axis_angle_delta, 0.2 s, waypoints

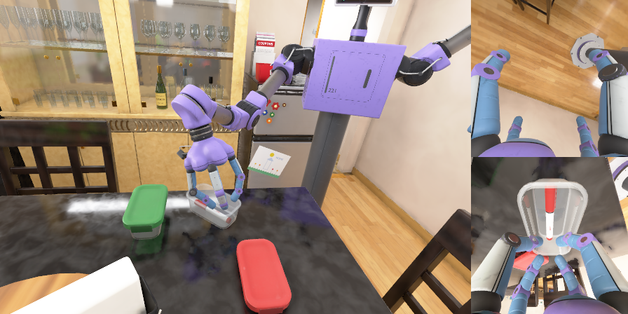R 726 -396 78, 16 38 -91, -40 87 29, 42, tips 0 -32 179, 31 0 180, 0 30 179, -30 0 179. L 444 406 292, 0 0 -100, 0 -100 0, 195, tips 0 110 179, 110 0 179, 0 -110 179, -110 0 179. Camera 1229 -282 494, -87 -15 -48, -21 98 7

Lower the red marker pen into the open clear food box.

right position: 0.1 0.0 1.5; gripper: 4.1; thumb: 0.0 0.0 0.1; index: -0.1 0.0 0.0; middle: 0.0 0.0 -0.1; ring: 0.0 0.0 -0.1
left position: 0.0 0.0 0.0
